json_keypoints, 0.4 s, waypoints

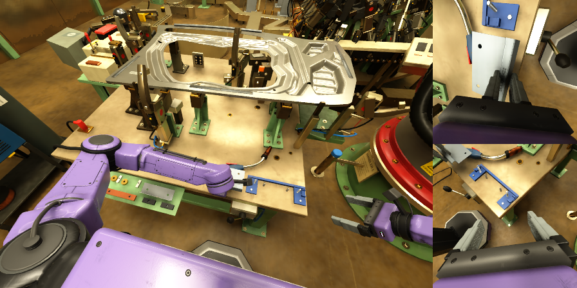R 377 -356 135, 37 53 -76, 82 -57 0, 94. L 394 54 69, 33 -4 -94, -94 0 -33, 23. Base. Head 14 53. Camera 122 18 706, 58 15 -80, 24 -97 0
{"right": {"points": [332.2, -419.0, 227.0, 330.0, -323.0, 135.2, 423.3, -388.5, 135.3]}, "left": {"points": [355.2, 58.2, 182.6, 374.0, 53.5, 62.2, 415.0, 53.6, 76.4]}, "base": [0.0, 0.0, 0.000], "head": [0.243, 0.924]}

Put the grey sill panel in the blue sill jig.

{"right": {"points": [331.9, -419.1, 226.9, 329.6, -323.0, 135.2, 423.0, -388.4, 135.2]}, "left": {"points": [353.2, -112.8, 182.5, 383.7, -118.3, 66.1, 402.6, -118.3, 72.8]}}
